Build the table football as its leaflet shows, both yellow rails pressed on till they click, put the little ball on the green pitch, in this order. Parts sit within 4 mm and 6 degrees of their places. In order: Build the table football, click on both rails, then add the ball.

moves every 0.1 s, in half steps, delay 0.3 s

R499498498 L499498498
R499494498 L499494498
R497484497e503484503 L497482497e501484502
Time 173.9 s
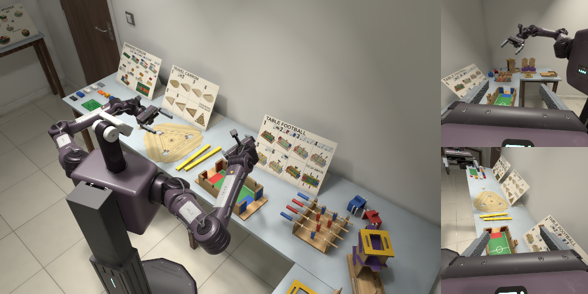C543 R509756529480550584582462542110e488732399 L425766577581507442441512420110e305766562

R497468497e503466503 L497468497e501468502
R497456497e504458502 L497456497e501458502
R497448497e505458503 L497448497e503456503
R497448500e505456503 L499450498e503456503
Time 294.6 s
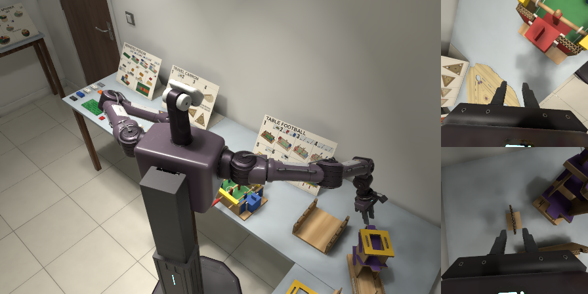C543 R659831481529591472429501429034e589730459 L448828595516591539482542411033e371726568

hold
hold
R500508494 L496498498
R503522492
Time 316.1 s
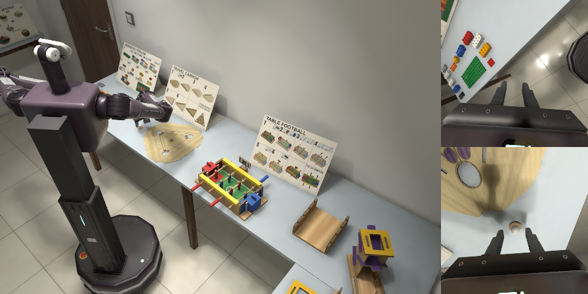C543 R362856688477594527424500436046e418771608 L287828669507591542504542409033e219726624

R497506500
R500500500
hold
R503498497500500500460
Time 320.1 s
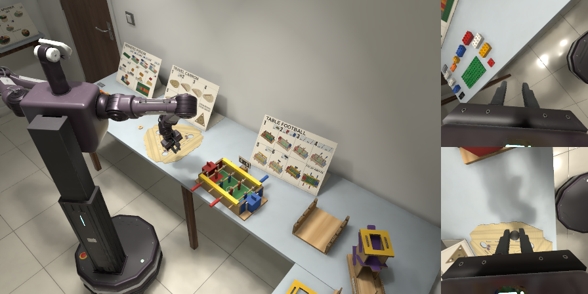C543 R432839607517596522427527437019e457719549 L287828669507591542504542409033e219726624

R577488427489500494500
R579490429490500495500
R581488435490500495500
R582488436492500497500
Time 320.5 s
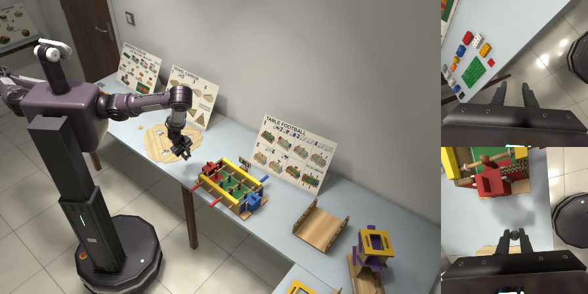C543 R449837590522597514429526435019e453705544 L287828669507591542504542409033e219726624

R582490439493498504500
R583490443494498511500
R584490448495498515500
R584490448496498520500
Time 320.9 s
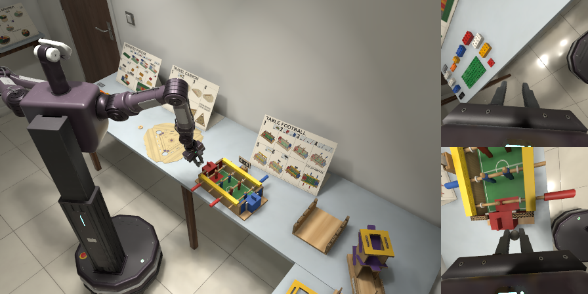C543 R467835575525597507430523433019e450697542 L287828669507591542504542409033e219726624

R583490449496498522500
R583494452496500522500
R574512457496500517500
R563534463498498510500
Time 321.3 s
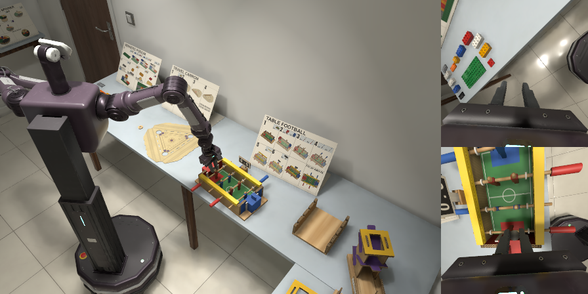C543 R486833563514599503429512431019e449695543 L287828669507591542504542409033e219726624

R536550477
R512558492500500500500
R499554498
R497546500
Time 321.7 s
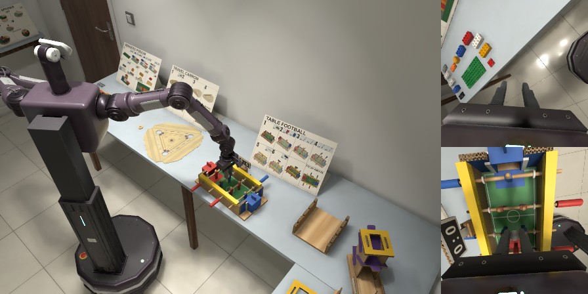C543 R504838553500600500429500430019e455709546 L288828669507591542504542409033e219726624

R497542497
R499540498
R499530498
R497518497
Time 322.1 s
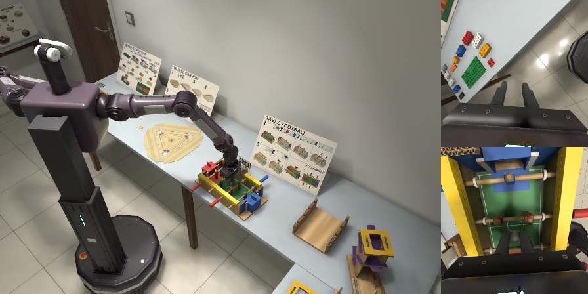C543 R505848553500600500429500430019e457717548 L287828669507591542504542409033e219726624

R497512500
R497510500
R499508498
R499508498
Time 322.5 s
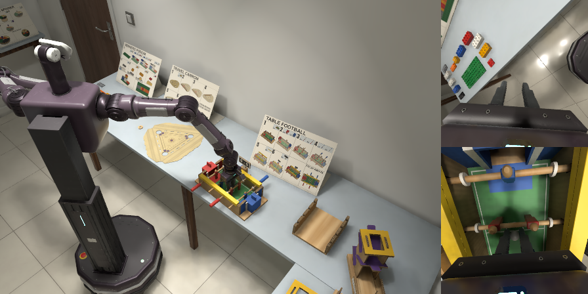C543 R505856553500600500429500430019e457724550 L288828669507591542504542409033e219726624

hold
hold
hold
R499498498500500500515
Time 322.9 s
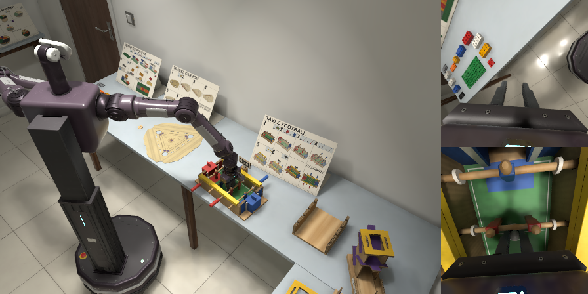C543 R505858553500600500429500430019e458726550 L287828669507591542504542409033e219726624

hold
hold
hold
hold
hold
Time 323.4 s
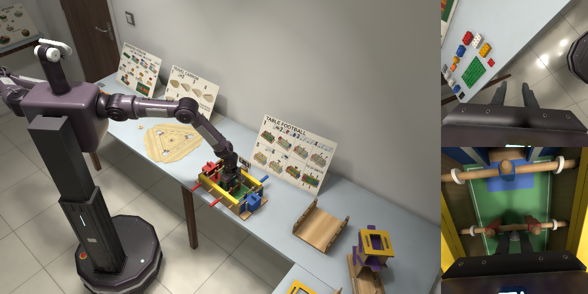C543 R505858553500600500429500430020e458726550 L287828669507591542504542409033e219726624

R497490497
R497474497
R499448498
R497420500
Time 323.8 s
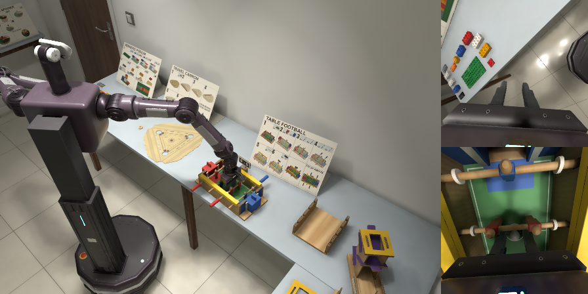C543 R505858553500600500429500430034e458726550 L288828669507591542504542409033e219726624

R494404505502500499500
R490404516503500495500
R479424540505500488500
R467458569507500481500
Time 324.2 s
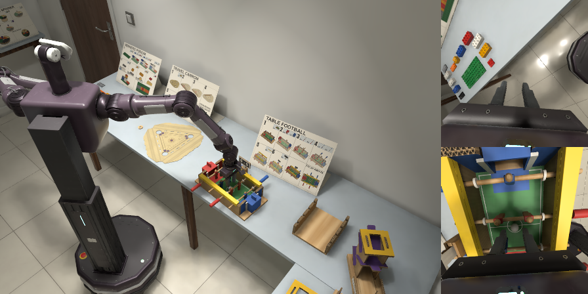C543 R505845553500600500429500430034e456716548 L288828669507591542504542409033e219726624

R459484586507500475500e487474485
R455492592508502472500
R455492592509502474500
R453494592509500479500
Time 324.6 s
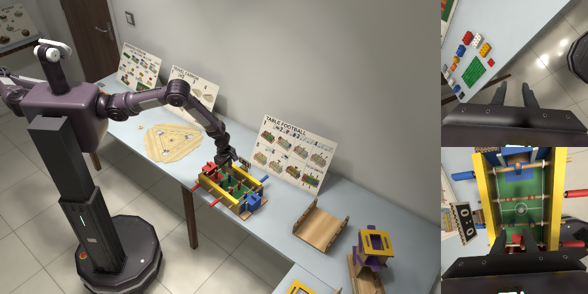C543 R498831567515599505430514430034e451699543 L287828669507591542504542409033e219726624

R450494592509500486500
R450494592510500496500
R450494592510498502500
R447494591511496504500
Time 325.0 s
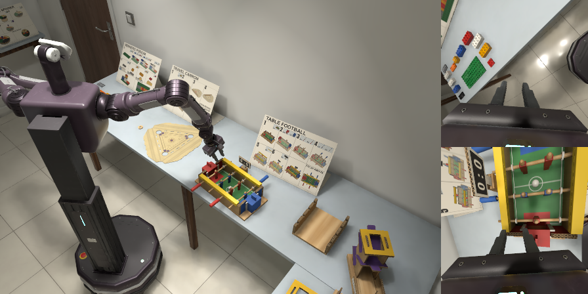C543 R490830586530595510432529432034e451699543 L287828669507591542504542409033e219726624

R445494593511496504500
R447494591511498501500
R450494589511498498500
R455492582510498494500
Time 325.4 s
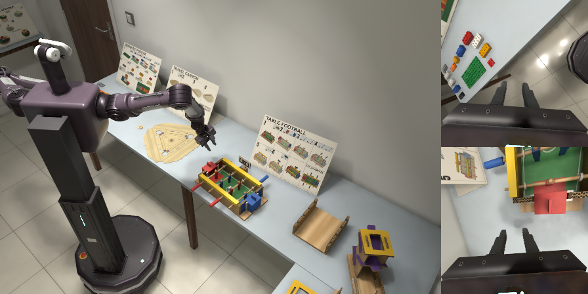C543 R479829607529594518433533433034e453705545 L288828669507591542504542409033e219726624

R464494566508500493500
R476496542506500495500
R487496522
hold
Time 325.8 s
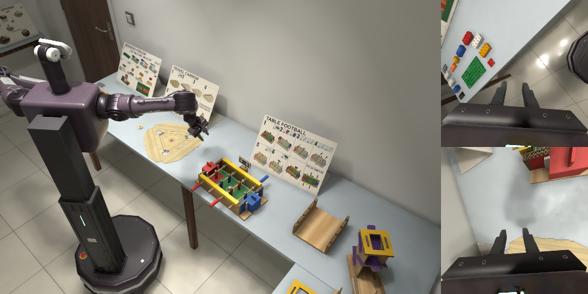C543 R469828626531592526435540435034e456715549 L287828669507591542504542409033e219726624

hold
hold
hold
hold
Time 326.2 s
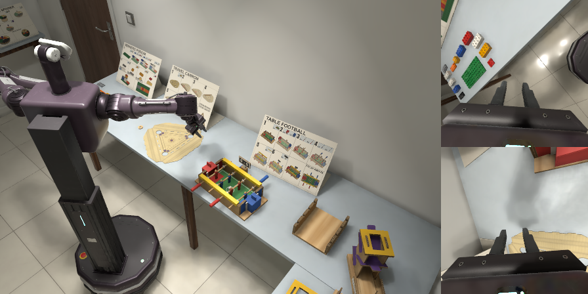C543 R466828631532591528436542436034e457720551 L287828669507591542504542409033e219726624

hold
R496498498
hold
R496498498
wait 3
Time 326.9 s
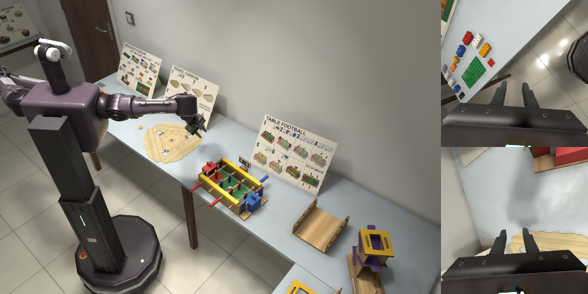C543 R466828630532591528436542436034e457720551 L287828669507591542504542409033e219726624

hold
hold
hold
hold
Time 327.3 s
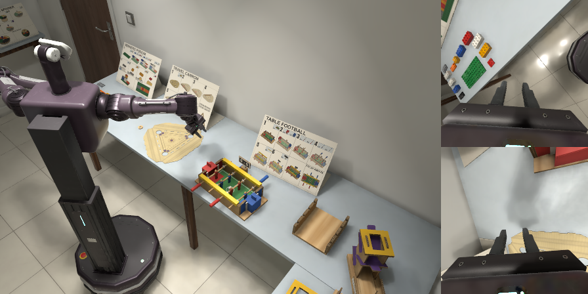C543 R466828630532591528436542436034e457720551 L287828669507591542504542409033e219726624

hold
hold
hold
hold
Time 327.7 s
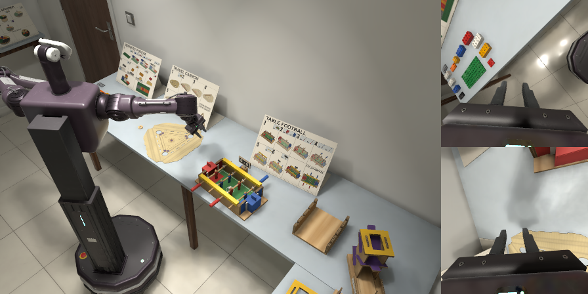C543 R466828630532591528436542436034e457720551 L287828669507591542504542409033e219726624

done
